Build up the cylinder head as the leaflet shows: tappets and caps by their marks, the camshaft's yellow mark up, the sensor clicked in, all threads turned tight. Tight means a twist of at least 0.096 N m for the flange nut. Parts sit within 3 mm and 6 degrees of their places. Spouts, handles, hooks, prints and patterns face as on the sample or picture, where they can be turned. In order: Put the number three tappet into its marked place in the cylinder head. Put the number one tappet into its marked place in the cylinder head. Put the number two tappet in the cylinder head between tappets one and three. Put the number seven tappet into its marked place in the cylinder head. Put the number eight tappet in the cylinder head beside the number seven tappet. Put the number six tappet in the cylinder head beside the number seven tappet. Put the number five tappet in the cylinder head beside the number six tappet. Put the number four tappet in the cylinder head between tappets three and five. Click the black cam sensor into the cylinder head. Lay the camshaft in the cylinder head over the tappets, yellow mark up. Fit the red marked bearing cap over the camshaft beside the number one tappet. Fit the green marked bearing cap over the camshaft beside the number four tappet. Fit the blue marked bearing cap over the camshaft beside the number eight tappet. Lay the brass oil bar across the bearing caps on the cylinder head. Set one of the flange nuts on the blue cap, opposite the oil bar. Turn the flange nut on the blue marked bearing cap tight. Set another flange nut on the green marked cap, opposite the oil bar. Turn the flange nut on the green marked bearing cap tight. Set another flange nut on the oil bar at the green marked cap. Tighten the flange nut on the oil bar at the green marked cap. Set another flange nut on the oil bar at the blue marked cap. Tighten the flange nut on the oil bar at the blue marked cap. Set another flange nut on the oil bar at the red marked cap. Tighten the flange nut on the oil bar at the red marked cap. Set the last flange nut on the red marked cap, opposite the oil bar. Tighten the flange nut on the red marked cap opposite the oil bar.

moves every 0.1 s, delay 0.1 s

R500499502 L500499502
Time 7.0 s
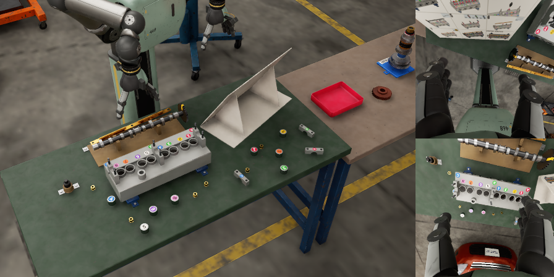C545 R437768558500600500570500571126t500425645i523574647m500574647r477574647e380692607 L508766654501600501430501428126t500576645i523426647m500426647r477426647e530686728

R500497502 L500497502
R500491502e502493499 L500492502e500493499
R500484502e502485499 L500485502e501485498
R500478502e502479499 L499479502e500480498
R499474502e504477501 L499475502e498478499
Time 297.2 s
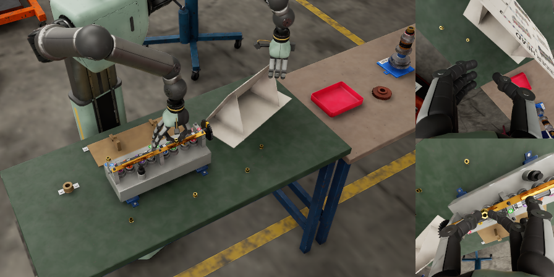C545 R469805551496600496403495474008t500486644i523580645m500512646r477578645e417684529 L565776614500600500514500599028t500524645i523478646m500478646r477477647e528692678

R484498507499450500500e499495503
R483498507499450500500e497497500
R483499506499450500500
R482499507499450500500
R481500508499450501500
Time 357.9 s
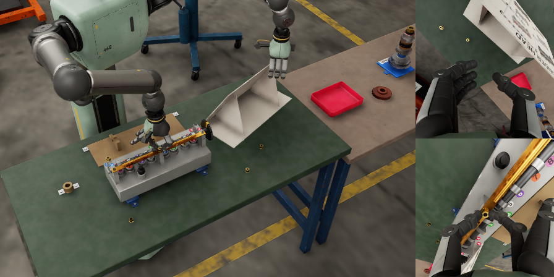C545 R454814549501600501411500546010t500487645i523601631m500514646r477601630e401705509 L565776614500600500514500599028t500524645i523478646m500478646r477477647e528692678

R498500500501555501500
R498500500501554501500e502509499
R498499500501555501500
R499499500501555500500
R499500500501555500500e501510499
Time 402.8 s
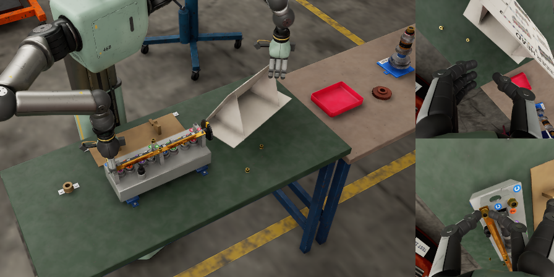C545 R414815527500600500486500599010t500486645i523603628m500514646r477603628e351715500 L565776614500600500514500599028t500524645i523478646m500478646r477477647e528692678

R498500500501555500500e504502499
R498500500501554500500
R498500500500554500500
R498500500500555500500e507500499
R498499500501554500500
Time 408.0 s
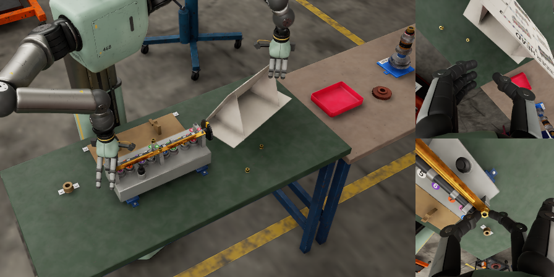C545 R414814527500600500488500401010t500486645i523601630m500514646r477603628e352711500 L565776614500600500514500599028t500524645i523478646m500478646r477477647e528691678

Rm500494498
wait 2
R498500500500524500500e509497500
R498500500500549500500m500495498
R499500499501558500500
R498500499501559500500e505503499
R498500499501559500500
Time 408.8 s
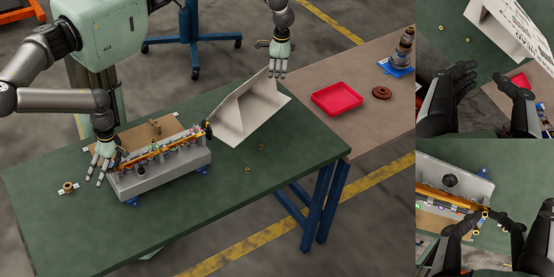C545 R414814527500600500435500424010t500486645i523601630m500514645r477603628e352712500 L565776614500600500514500599028t500524645i523478646m500478646r477477647e528692678

R498500500501559500500
R498500500501559501500e508501499
R498500499501559501500
R498500499501559500500
R497500500500559500500e505502499
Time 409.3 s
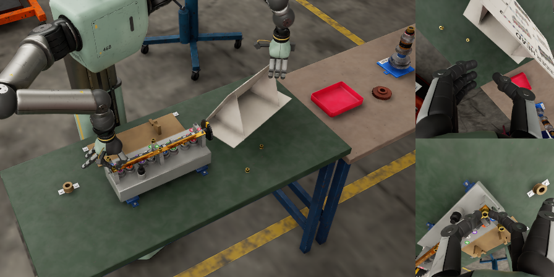C545 R414814527500600500403500524010t500486645i523601630m500514646r477603628e352713500 L565776614500600500514500599028t500524645i523478646m500478646r477477647e528691678

R497500500501559500500
R498500500501558500500
R498500500501558501500e509499499
R498500500501559501500
R498500500501558500500
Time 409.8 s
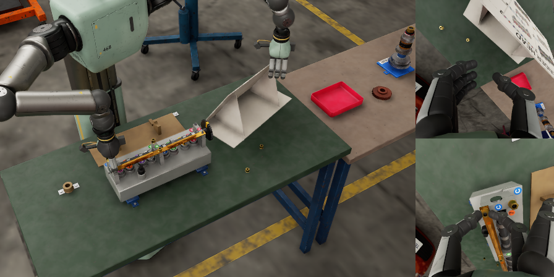C545 R414814527500600500479500598010t500486645i523601630m500514646r477603628e351715500 L565776614500600500514500599028t500524645i523478646m500478646r477477647e528692678

R498500501501559500500
R498500501501559500500e506501499
R498500500501558500500
R498500501501559500500
R499500501501559500500e506500499
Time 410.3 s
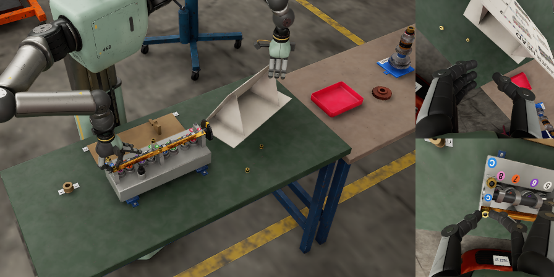C545 R414814527500600500577500563010t500487645i523601630m500514646r477603628e350716500 L565776613500600500514500599028t500524645i523478646m500478646r477477647e528691678

R499500500501558500500
R499500500501559500500
R499500500501559500500
R499499500500555500500e507501499
R499499499500534500500
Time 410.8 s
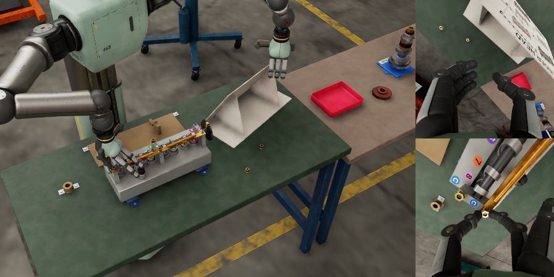C545 R414815527500600500591500458010t500486645i523601630m500514646r477603628e350718500 L565776614500600500514500599028t500524645i523478646m500478646r477477647e528691678

R499500499500512500500
hold
hold
R499500499500498500500t500504498m500496498
R499500499500492500500t500501500i500501500m500499500
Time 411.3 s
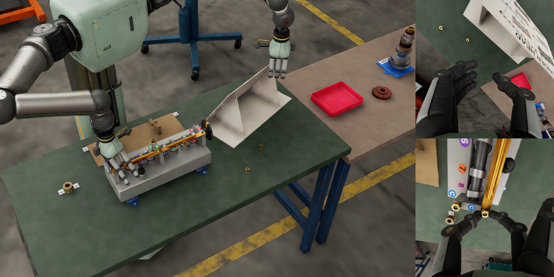C545 R414815527500600500574500433010t500486645i523601630m500514646r477603628e350718500 L565776614500600500514500599028t500524645i523478646m500478646r477477647e528691678

R499500500500472500500t500499500m500501500
R499500500499453499500e508497500
R498500499499445499500i500500501m500501500
R498500499499442500500t500500499i500498502m500501500
R499500500499441500500t500498499i500499502m500503500e509496499
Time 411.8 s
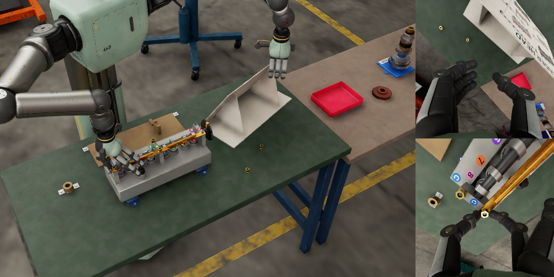C545 R414814527500600500599500487014t500484646i523602630m500515646r477603628e350717500 L565776614500600500514500599028t500524645i523478646m500478646r477477647e528692678

R499500501500442500500i500499500
R498500500500443500500i500502499
R498500500499442499500t500497500i500503498e507497500
R498500500499442499500t500498500m500500501r500499501
R498500500499442500500i500501499m500499501
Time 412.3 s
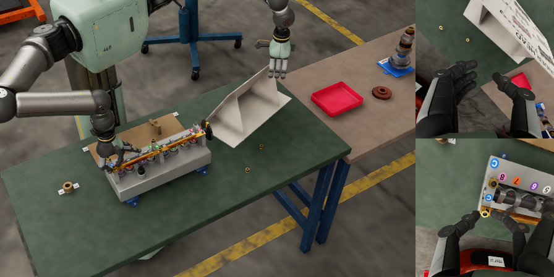C545 R414815527500600500557500582018t500482645i523601630m500518646r477603628e351716500 L565776614500600500514500599028t500524645i523478646m500478646r477477647e528692678

R498501500499442500500e508496499
R499500500499442499500
R499499500499441499500
R498500501499442500500e508496499
R498500501499442500500
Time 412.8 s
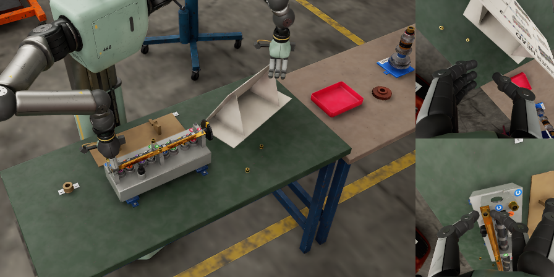C545 R414814527500600500452500588019t500481645i523602629m500517647r477603629e351715500 L565776614500600500514500599028t500524645i523478646m500478646r477477647e528692678

R498500500499442500500m500501500
R498500500499442500500e507496499
R498500500499442500500
R499500500500442499500
R498500500500443499500e507496501
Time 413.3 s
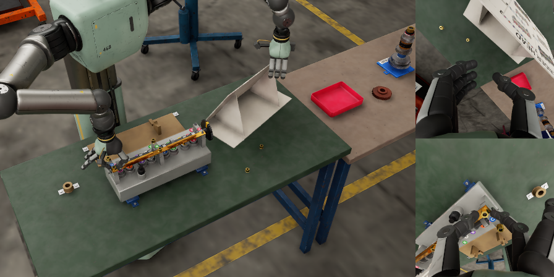C545 R414814527500600499400500497020t500481645i523602629m500518647r477603629e352713500 L565776614500600500514500599028t500524645i523478646m500478646r477477647e528691678

R498500500499442500500
R498500500499441500500
R498500500499442499500e507496500
R498500500499447499500
R498500500500467500500
